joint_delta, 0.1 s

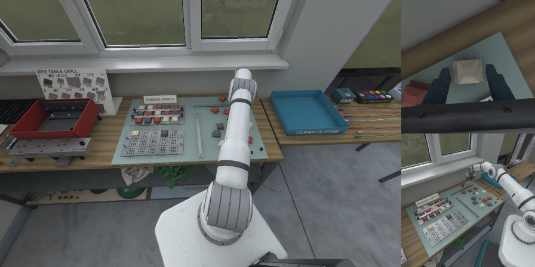R joints 40 75 43 -6 37 11, 696 -544 70, 29 -32 -90, -73 -69 1, 49. Torso joints 549. Base. Head -27 52. Camera -10 116 793, 55 -28 -79, -46 -89 0

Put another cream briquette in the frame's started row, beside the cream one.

R499523477500500501500 B500500500
